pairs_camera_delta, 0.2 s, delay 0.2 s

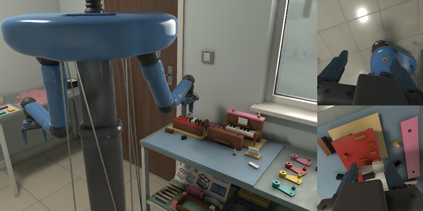R 192 48 1813, 1 93 36, 73 -26 64, 55. L -715 197 1587, 1 93 36, 92 -15 35, 94. Base. Camera 1563, -1 -93 -37

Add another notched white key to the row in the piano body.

R: position x=+0 y=+11 z=-1 rotation rx=-0.1 ry=-6.4 rz=-2.5 grip=-7 | L: position x=+0 y=+0 z=+0 | base forward=+0 left=+0 turn_left=+0.0
